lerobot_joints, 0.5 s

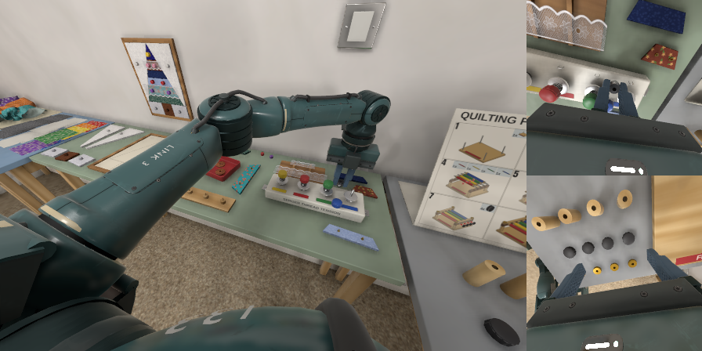R joints 25 114 -22 112 112 -86 11, 314 -475 142, 0 0 -100, 0 -100 0, 110. L joints 97 -4 -97 52 100 -89 56, 544 -46 70, 0 0 -100, 1 -100 0, 16. Torso joints 248. Base. Head 21 40. Camera 109 30 406, 72 27 -64, 35 -94 0
{"right_j1.pos": 24.7, "right_j2.pos": 114.4, "right_j3.pos": -21.8, "right_j4.pos": 111.6, "right_j5.pos": 112.3, "right_j6.pos": -86.4, "right_j7.pos": 11.1, "right_grip.pos": 100, "left_j1.pos": 97.4, "left_j2.pos": -3.8, "left_j3.pos": -96.8, "left_j4.pos": 51.8, "left_j5.pos": 100.2, "left_j6.pos": -88.9, "left_j7.pos": 55.7, "left_grip.pos": 15, "t1.pos": 247.9, "forward.pos": 0.0, "left.pos": 0.0, "turn_left.pos": 0.0, "pan.pos": 20.6, "tilt.pos": 39.5}

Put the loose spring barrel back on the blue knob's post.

{"right_j1.pos": 24.7, "right_j2.pos": 114.4, "right_j3.pos": -21.9, "right_j4.pos": 111.7, "right_j5.pos": 112.2, "right_j6.pos": -86.3, "right_j7.pos": 11.2, "right_grip.pos": 100, "left_j1.pos": 100.5, "left_j2.pos": -6.2, "left_j3.pos": -95.1, "left_j4.pos": 54.4, "left_j5.pos": 101.9, "left_j6.pos": -91.0, "left_j7.pos": 60.9, "left_grip.pos": 8, "t1.pos": 248.6, "forward.pos": -0.1, "left.pos": 0.1, "turn_left.pos": 0.0, "pan.pos": 20.6, "tilt.pos": 39.5}
